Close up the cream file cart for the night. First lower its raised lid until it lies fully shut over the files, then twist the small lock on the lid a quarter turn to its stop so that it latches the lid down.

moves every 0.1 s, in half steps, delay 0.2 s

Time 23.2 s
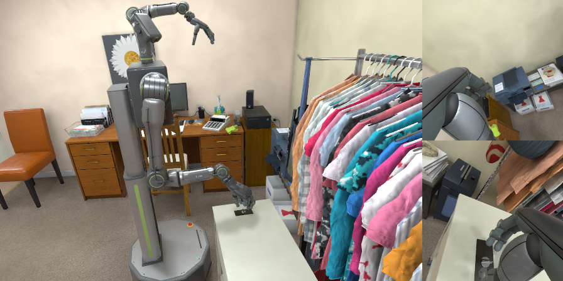C524 R533719516500600500596500473040t518527648i528585649m507585649r488548578l474547571e424659505 L490510696500600500403500477114t518513647i525376648m505376649r485375645l467377622e379465696

R500502496
R500502496
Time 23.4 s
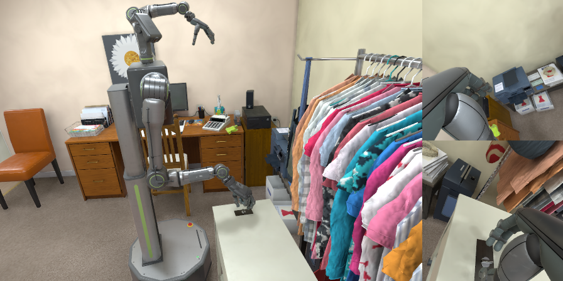C524 R533719516500600500596500473040t518527648i528585649m507585649r488548578l474547571e424659505 L490510697500600500403500477114t518513647i525376648m505376649r485375645l467377622e379465696

hold
hold
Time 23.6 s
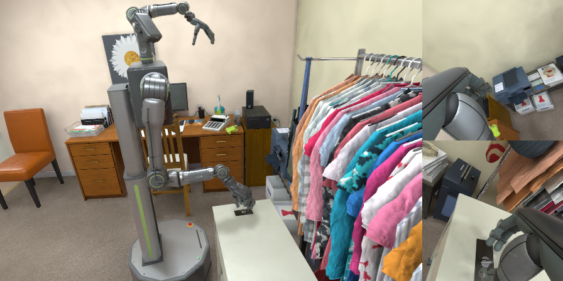C524 R533720515500600500596500473040t518527648i528585649m507585649r488548578l474547571e424659505 L490510697500600500403500477114t518513647i525376648m505376649r485375645l467377622e379465696

hold
R497508499502498499500t500505500i500497500m500497500
R498518501502496499500t500506500i500496500m500495500
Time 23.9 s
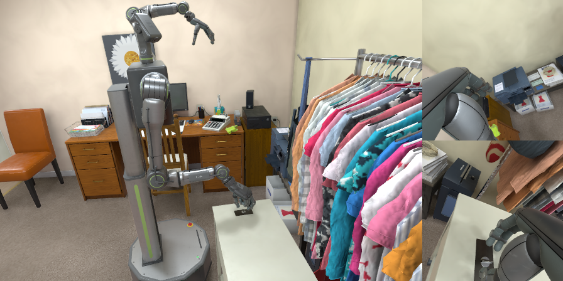C524 R533720515500600500596500473040t518527648i528585649m507585649r488548578l474547571e424659505 L490510696500600500403500477114t518513647i525376648m505376649r485375645l467377622e379465696

R498524501500494500500t500506500i500496500
R500522500500494500500t500505500i500496500m500495500
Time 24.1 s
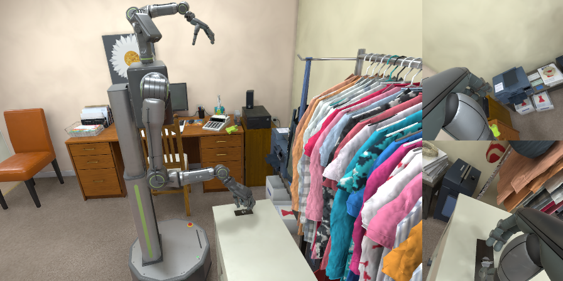C524 R533721515500600500596500473036t518529648i528583649m507583649r488548578l474547571e424659504 L490510697500600500403500477114t518513647i525376648m505376649r485375645l467377622e379465696

R500518500t500504500i500496500m500495500
R499512498502496499500t500504500i500496500
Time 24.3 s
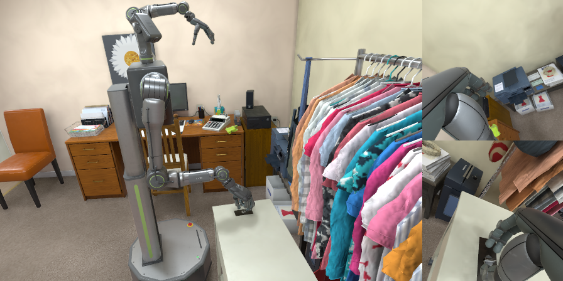C524 R533723516500600500597500475030t518533648i528581649m507580649r488548578l474547571e424659504 L490510696500600500403500477114t518513647i525376648m505376649r485375645l467377622e379465696

R500506500t500504500i500496500m500495500
R499502498t500504500i500496500m500495500
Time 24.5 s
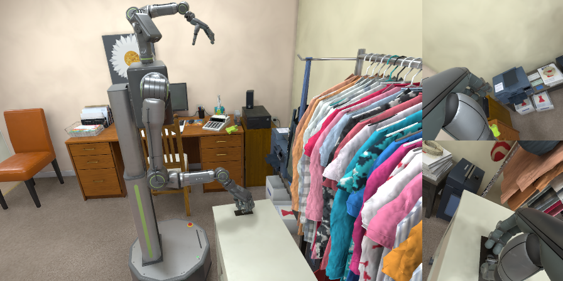C524 R534725516500600500597500477023t518536648i528577649m507576649r488548578l474547571e425659504 L490510696500600500403500477114t518513647i525376648m505376649r485375645l467377622e379465696

Rt500504500i500496500m500495500
Rt500504500i500496500m500498500
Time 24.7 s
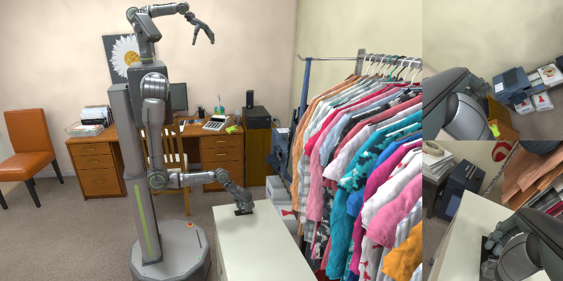C524 R534725516500600500597500477019t518538648i528576649m507574649r488548578l474547571e425659504 L490510696500600500403500477114t518513647i525376648m505376649r485375645l467377622e379465696

Rt500504500i500496500m500501500
R497500499500502500500t500504500i500495500
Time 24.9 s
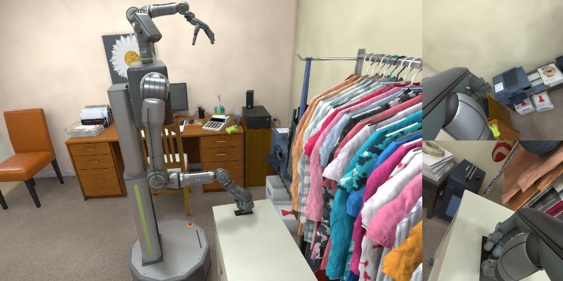C524 R534725516500600501597500477014t518541648i528573649m507572649r488548578l474547571e425659503 L490510696500600500403500477114t518513647i525376648m505376649r485375645l467377622e379465696

R499500498500516500500t499500500i500495500
R501500497500532500500i500495500
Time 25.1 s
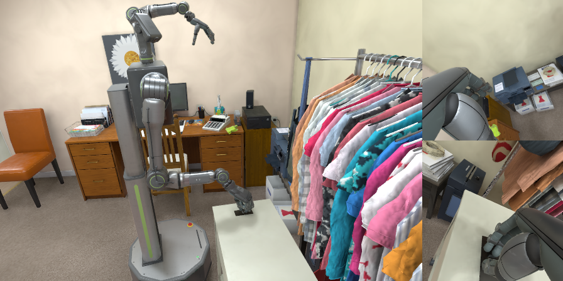C524 R534725516500600500597500477011t518542648i528570649m507573649r488548578l474547571e425659504 L490510696500600500403500477114t518513647i525376648m505376649r485375645l467377622e379465696

R503500496500542500500i500495500
R504500498500546500500i500495500
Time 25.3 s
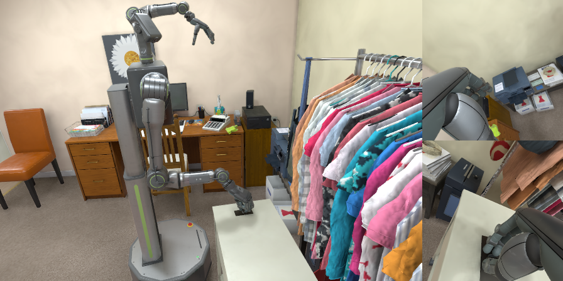C524 R534725516500600501595500470011t518542648i529567649m508574649r488548578l474547571e425659506 L490510696500600500403500477114t518513647i525376648m505376649r485375645l467377622e379465696

R503500496498546501500t501503500i499500500m500499500
R503498496498546501500t502514496i498496498m500494498r500500498l501500499
